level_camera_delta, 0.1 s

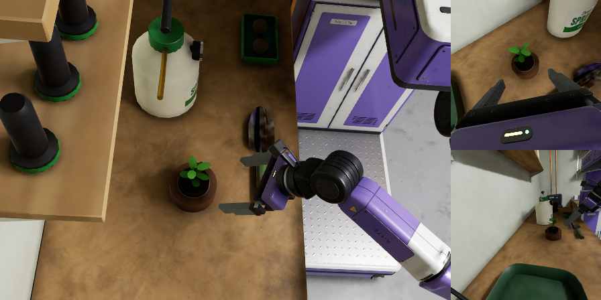R 131 1021 455, -59 77 25, 39 0 92, 110. Camera 1157, 9 88 46, 99 -10 0

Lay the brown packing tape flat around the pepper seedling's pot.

R501498499500500500500
